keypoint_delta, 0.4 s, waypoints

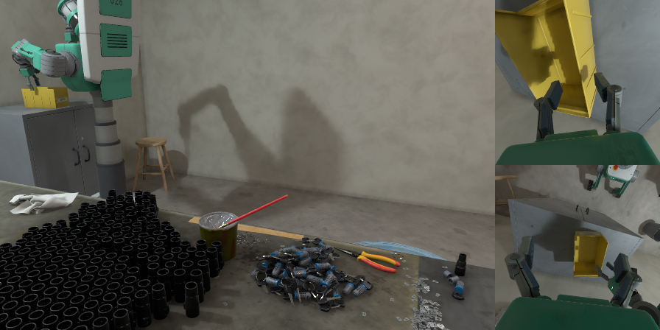R -1147 11 2537, 0 100 0, -32 0 -95, 116. L -1383 207 2435, 5 93 36, -14 36 -92, 55. Base. Camera 1248, 0 29 96, 100 0 0

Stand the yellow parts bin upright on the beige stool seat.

R500500499500499501500499501 L499538499499499500499499500 B500500500
